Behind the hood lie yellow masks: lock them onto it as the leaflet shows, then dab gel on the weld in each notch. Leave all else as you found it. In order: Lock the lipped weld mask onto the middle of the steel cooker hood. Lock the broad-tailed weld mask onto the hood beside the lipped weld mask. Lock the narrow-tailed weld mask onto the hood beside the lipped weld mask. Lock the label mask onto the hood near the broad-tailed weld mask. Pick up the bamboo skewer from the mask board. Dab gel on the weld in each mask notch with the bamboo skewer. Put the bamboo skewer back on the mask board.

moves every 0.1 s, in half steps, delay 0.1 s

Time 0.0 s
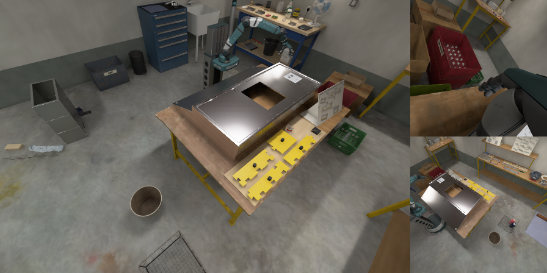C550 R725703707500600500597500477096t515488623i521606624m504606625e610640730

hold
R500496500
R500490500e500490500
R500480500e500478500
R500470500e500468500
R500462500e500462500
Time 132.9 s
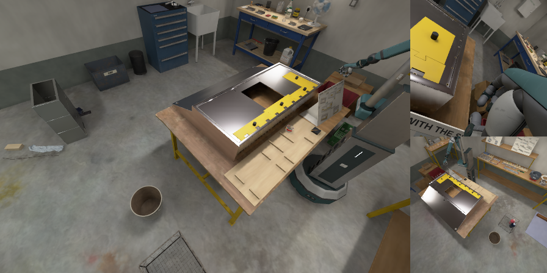C550 R809688587500600500470500595005t518532606i518562607m506543574e840575500

B465500497
B458500496
B451500496
R502500499 B445500495
B439500494
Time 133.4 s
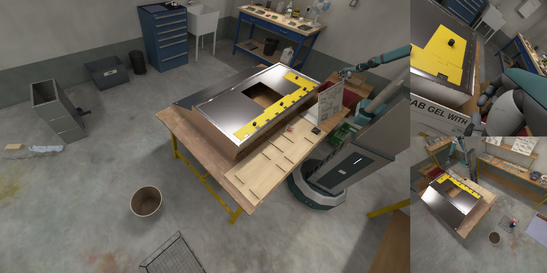C550 R798688569500600500471500596005t518532606i518562608m506543574e830575484

B435500494
B432500494
B430501493
R500500500 B429501493
B429500495
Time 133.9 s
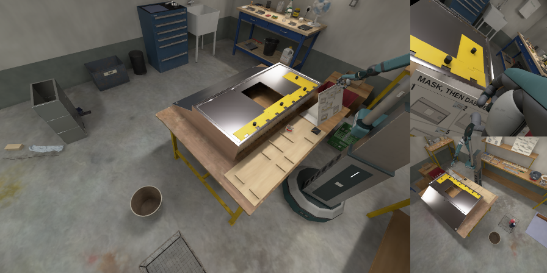C550 R780688541500600500474500597005t518532606i518562608m506543574e810575456

B430500496
B433500494
B437500494
B442500495
B448500495
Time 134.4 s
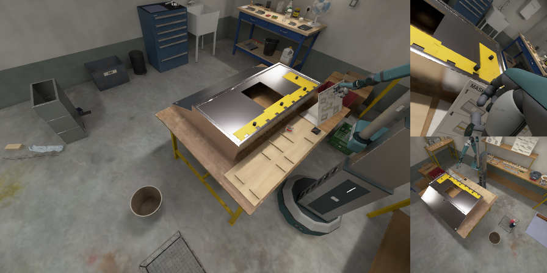C550 R759688513500600500475500597005t518532606i518562608m506543574e788575426

B455500496
B462500496
B470500497
B478500498
B487500499
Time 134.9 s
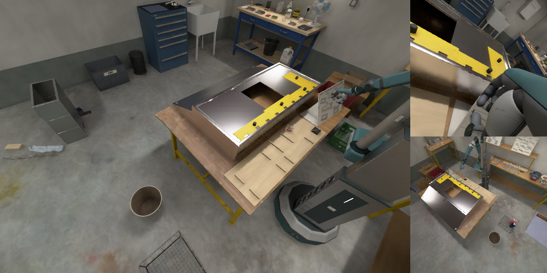C550 R748688496500600500477500597005t518532606i518562608m506543574e774575408

B495500502
B500500513
B501500531
R497500499 B500500548
B500500559
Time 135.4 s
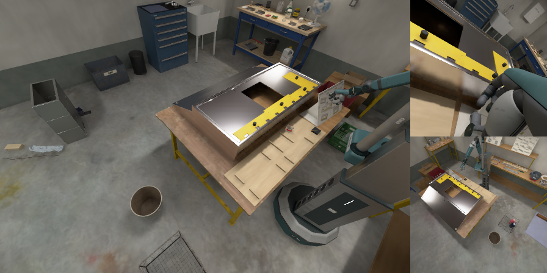C550 R740688494500600500471500596005t518532606i518562608m506543574e771575406

R497500499 B500500564
R500500500 B500500563
B500500556
B500500544
R503500501 B500500527
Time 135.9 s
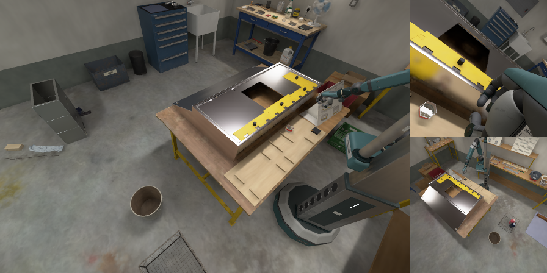C550 R714688484500600500451500587005t518532606i518562608m506543574e763575406

hold
R503500501
hold
hold
hold
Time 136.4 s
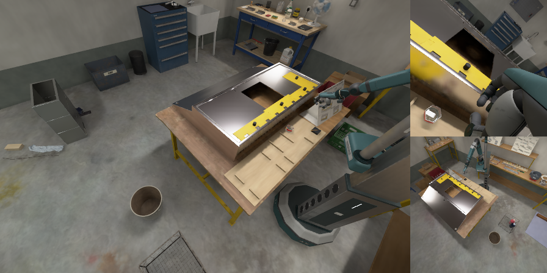C550 R711688483500600500448500586005t518532606i518562608m506543574e762575406

R510510503500502500500
R522524506500506500500
R540546510500510500500
R560566515500514500500
R572582518500518500500
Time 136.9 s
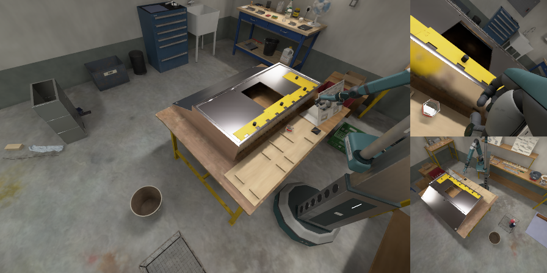C550 R717696484500600500453500588005t518532606i518562608m506543574e761576409

R579588520500520500500
R584592520502522499500
R584592522502522499500
R586592521502522499500
R588592521502522499500
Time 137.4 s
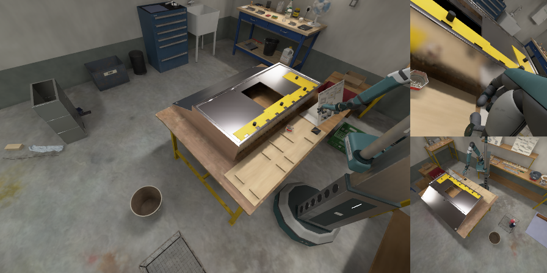C550 R737720489500600499471500596005t518532606i518562608m506543574e759584428

R588594521502522499500
R586592521502522499500
R582586521500520500500
R572574518500518500500
R555554513502512499500
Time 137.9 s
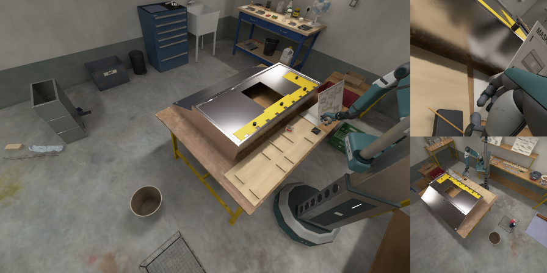C550 R758744495500600499490501600005t518532606i518562608m506543574e765602451

R537534507502508499500
R520516503
hold
R503500501
hold
R500500500
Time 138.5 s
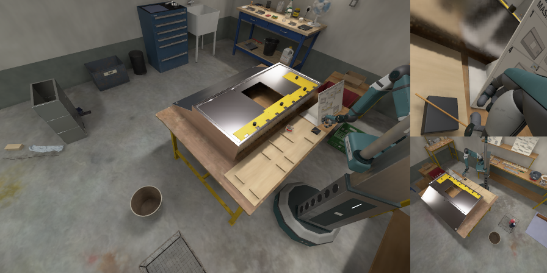C550 R764750496500600500495500600005t518532606i518562608m506543574e770610458

R490504497500498500500
R478510494500494500500
R458520493500488500500
R442528491500484500500
R435532487500482500500
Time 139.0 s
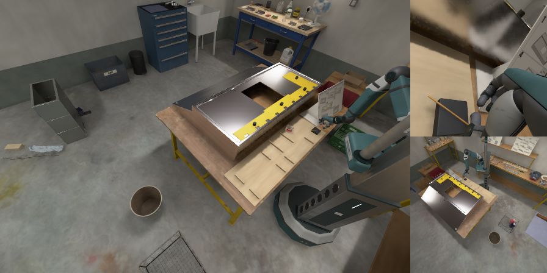C550 R758753495500600500489500599005t518532606i518562608m506543574e767612459

R435532487500484500500
R453534491500488500500
R473536496500494500500
R486532497
R495526498
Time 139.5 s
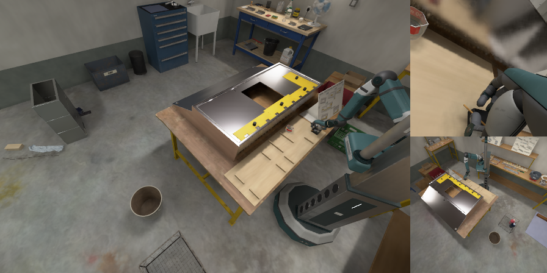C550 R746762493500600500478500598005t518532606i518562608m506543574e757621462

R499514498500500500500
hold
Rt500505500i500495500
hold
hold
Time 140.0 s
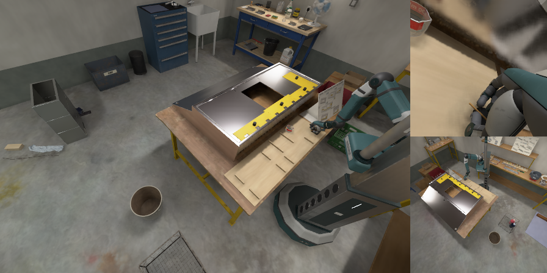C550 R746765493500600500478500598002t518535607i518560607m506543574e756624464

Ri500496501
R500502500i500496501
Rt500501500i501495500
Rt500502500i501495500
Rt500504500
Rt500504500i500498500
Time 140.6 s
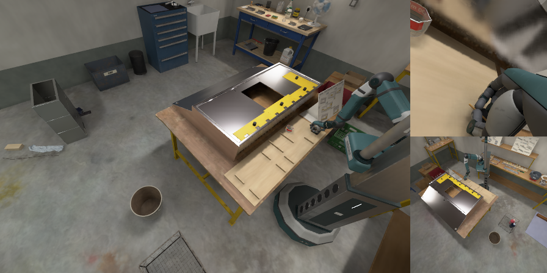C550 R746765493500600500478500598000t518538607i519553608m506543574e756624464

Rt500500499
Rt500502498i500497498m500500498
Ri501496497m500500497
R502500499i500497498m500500497
Rm500500497
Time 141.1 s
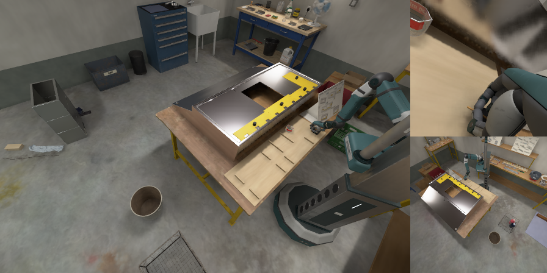C550 R746765493500600500478500598000t518539606i519552608m506543573e756624464

Rm500500497
hold
hold
R500492500
R500482500
